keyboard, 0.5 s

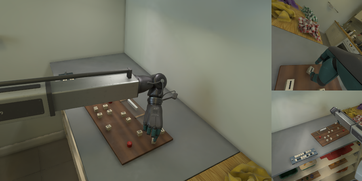R 120 593 575, 0 100 0, -6 0 -100, 13, tips 15 25 122, 15 70 123, 6 36 87, -9 31 78, -18 32 70. Base. Camera 654, 3 54 84, 100 -6 0

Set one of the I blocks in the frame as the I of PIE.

> f14 x1
